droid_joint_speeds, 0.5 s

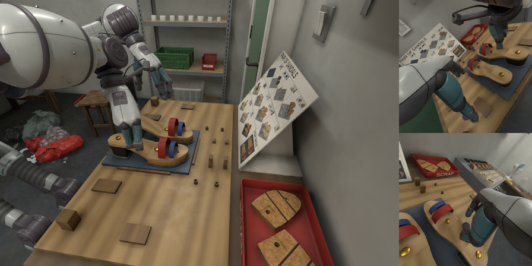R joints 154 19 -111 110 88 -101 146, 687 -6 95, 6 2 -100, 49 -87 1, 9, tips 24 38 133, 26 79 135, 9 54 92. L joints 150 72 -98 128 84 -66 37, 634 246 146, 1 -1 -100, -92 38 -1, 119, tips 22 14 152, 30 -130 154, 6 -130 154. Torso joints 285. Base. Camera 949 -414 463, -15 79 -59, 98 19 0

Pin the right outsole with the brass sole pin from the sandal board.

[-0.05, 0.43, 0.16, 0.36, -0.44, 0.30, -0.98, 0.93, 0.000, 0.000, 0.000, 0.000, 0.000, 0.000, 0.000, 0.000, 0.000, -0.01, 0.00, 0.00, 0.00, 0.00, 0.00, 0.00, 0.00, 0.000, 0.000, 0.000, 0.000, 0.000, 0.000, 0.000, 0.000, 0.000, 0.002, 0.000, 0.000, 0.000]
